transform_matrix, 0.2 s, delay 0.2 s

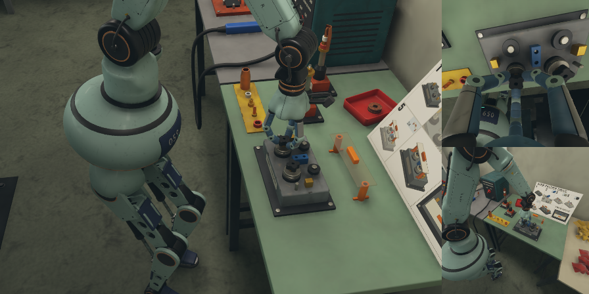R 403 -61 95, 0 -1 -100, -22 -98 1, 23, tips 0 -18 145, 17 12 145, -16 11 145. Base. Camera 505 -887 828, -23 70 -68, 95 31 0
matrix: 0.976 -0.218 0.003 0.403 -0.218 -0.976 -0.007 -0.061 0.004 0.006 -1.000 0.095; gripper: 0.023; thumb: 0.000 -0.018 0.145; index: 0.017 0.012 0.145; middle: -0.016 0.011 0.145
base: 0.000 0.000 0.000

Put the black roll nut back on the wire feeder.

matrix: 0.437 -0.899 0.006 0.403 -0.899 -0.437 -0.005 -0.063 0.007 -0.003 -1.000 0.093; gripper: 0.008; thumb: 0.000 -0.011 0.141; index: 0.005 0.003 0.139; middle: -0.004 0.003 0.139
